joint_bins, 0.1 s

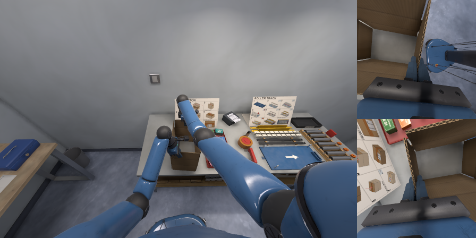R joints -7 55 39 -8 -96 -70, 705 -174 248, -3 -14 -99, -97 24 0, 8. L joints -29 20 99 22 -112 114, 458 -80 250, -9 -34 -93, -97 24 0, 7. Torso joints 824. Base. Camera 110 -14 932, 69 -12 -72, -17 -99 0

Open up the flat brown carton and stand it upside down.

128 128 128 128 128 128 60 128 128 128 128 128 128 0 128 128 128 128
